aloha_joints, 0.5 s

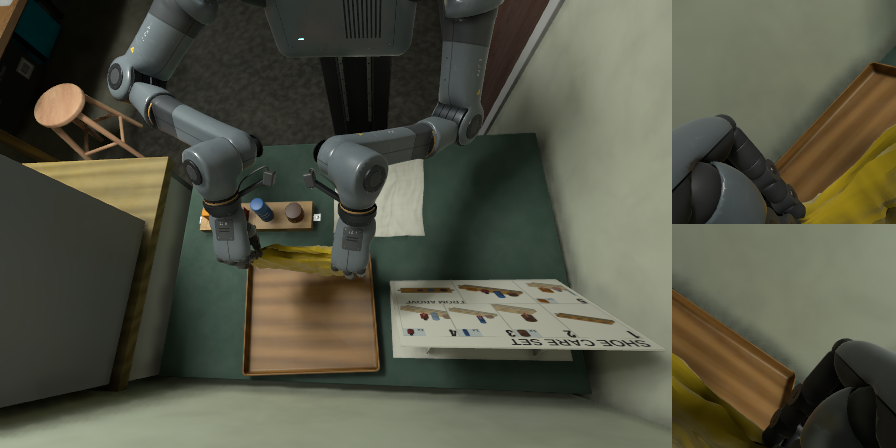R joints 28 57 -43 127 29 -79 60, 540 -158 209, 0 0 -100, 100 6 0, 0, tips 16 31 123, 23 47 124, 6 48 125, -13 47 121. L joints 22 12 -36 114 0 -95 40, 540 41 206, 0 0 -100, -100 7 0, 0, tips 15 -37 124, 24 -48 124, 6 -49 124, -13 -48 121. Torso joints 733. Base. Camera 664 102 827, -30 -14 -94, -10 99 -12
[0.387, 0.209, -0.627, 1.997, -0.004, -1.658, 0.700, 0.00, 0.015, -0.037, 0.124, 0.024, -0.048, 0.124, 0.006, -0.049, 0.124, -0.013, -0.048, 0.121, 0.496, 0.989, -0.743, 2.219, 0.512, -1.371, 1.049, 0.00, 0.016, 0.031, 0.123, 0.023, 0.047, 0.124, 0.006, 0.048, 0.125, -0.013, 0.047, 0.121, 0.733, 0.000, 0.000, 0.000]

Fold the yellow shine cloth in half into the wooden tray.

[0.384, 0.211, -0.625, 2.001, -0.003, -1.658, 0.698, 0.00, 0.019, -0.056, 0.116, 0.023, -0.038, 0.120, 0.006, -0.045, 0.121, -0.013, -0.048, 0.121, 0.496, 0.988, -0.744, 2.220, 0.511, -1.373, 1.050, 0.00, 0.018, 0.049, 0.117, 0.022, 0.037, 0.120, 0.006, 0.042, 0.122, -0.013, 0.047, 0.121, 0.733, 0.000, 0.000, 0.002]
